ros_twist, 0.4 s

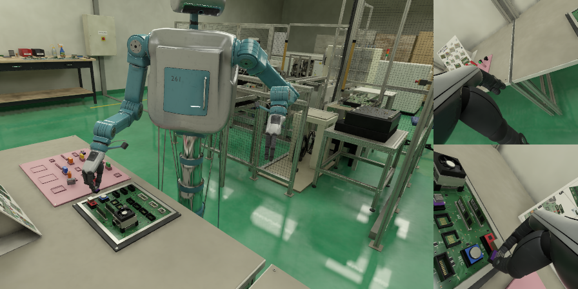R 432 -254 58, 3 0 -100, 100 -6 3, 1, tips 15 35 124, 16 56 125, 7 45 63. L 256 377 229, 0 0 -100, -100 0 0, 96, tips 15 12 123, 21 -106 124, 4 -106 125. Base. Camera 1206 347 622, -91 -16 -38, -20 98 6

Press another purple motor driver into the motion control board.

right_twist: {linear: {x: 0.035, y: 0.166, z: 0.001}, angular: {x: 0.00, y: 0.01, z: -0.73}}
right_gripper: {position: 0.000}
right_thumb: {thumb_x: 0.000, thumb_y: 0.000, thumb_z: 0.000}
right_index: {index_x: 0.000, index_y: 0.000, index_z: 0.000}
right_middle: {middle_x: 0.000, middle_y: 0.000, middle_z: 0.000}
left_twist: {linear: {x: 0.000, y: 0.000, z: 0.000}, angular: {x: 0.00, y: 0.00, z: 0.00}}
left_gripper: {position: 0.096}
left_thumb: {thumb_x: 0.000, thumb_y: 0.000, thumb_z: 0.000}
left_index: {index_x: 0.000, index_y: 0.000, index_z: 0.000}
left_middle: {middle_x: 0.000, middle_y: 0.000, middle_z: 0.000}
cmd_vel: {linear: {x: 0.000, y: 0.000}, angular: {z: 0.000}}
